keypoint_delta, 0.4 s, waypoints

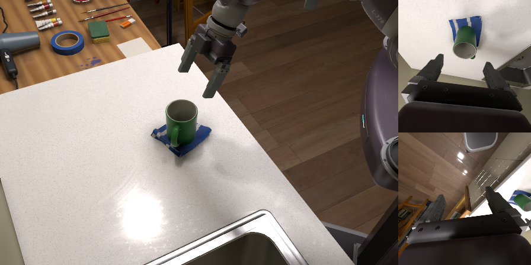R 323 578 986, 0 100 0, -29 0 -96, 94. L 27 676 748, -35 91 -24, 56 0 -83, 94. Camera 857, 4 76 65, 100 -5 0

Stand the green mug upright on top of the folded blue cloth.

done
